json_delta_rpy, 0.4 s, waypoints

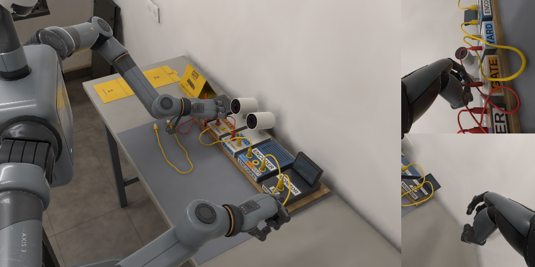R 559 -339 209, 57 -13 -81, 79 35 50, 13, tips 17 26 108, 26 66 109, 6 44 75, -13 40 67. L 614 248 82, 71 48 -52, -68 66 -32, 0, tips 17 -38 107, 25 -55 108, 6 -44 73, -13 -40 66. Base. Camera 251 -788 927, 21 73 -65, 97 -26 1

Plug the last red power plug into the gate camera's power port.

{"right": {"rotation": {"roll": -0.1, "pitch": -0.1, "yaw": -0.1}, "thumb": {"thumb_x": -0.1, "thumb_y": -0.1, "thumb_z": 0.0}, "index": {"index_x": 0.0, "index_y": 0.6, "index_z": 0.1}, "middle": {"middle_x": 0.0, "middle_y": 0.0, "middle_z": 0.1}, "ring": {"ring_x": 0.1, "ring_y": -0.2, "ring_z": 0.5}}, "left": {"position": {"x": 0.3, "y": -1.2, "z": -1.2}, "rotation": {"roll": 0.1, "pitch": 0.0, "yaw": 0.0}, "thumb": {"thumb_x": 0.8, "thumb_y": -9.2, "thumb_z": -5.3}, "index": {"index_x": -1.1, "index_y": 10.6, "index_z": -5.9}, "middle": {"middle_x": 0.0, "middle_y": 0.0, "middle_z": -4.3}, "ring": {"ring_x": 0.0, "ring_y": 0.0, "ring_z": -4.3}}}
